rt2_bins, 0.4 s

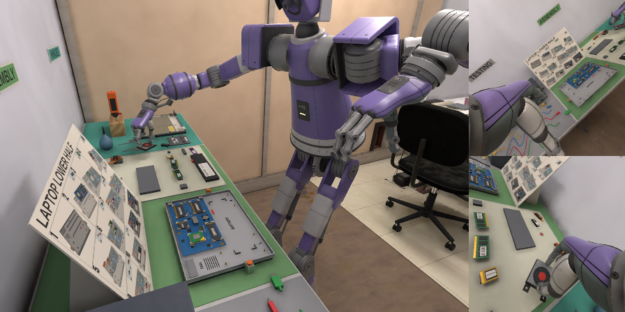R 441 -502 73, 0 -1 -100, 92 39 -1, 24, tips 15 22 124, 16 77 125, 7 45 63, -10 43 56. L 324 381 317, 0 0 -100, -90 44 0, 96, tips 15 12 123, 21 -106 124, 4 -106 125, -13 -107 122. Base. Camera 805 615 528, -54 -72 -43, -80 60 -1

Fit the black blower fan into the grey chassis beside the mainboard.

0 128 128 128 128 128 128 230 128 128 128 128 128 128 128 128 128 128 128 128 128 128 128 128 128 128 0 128 128 128 128 128 128 128 128 128 128 128 128 131 131 128
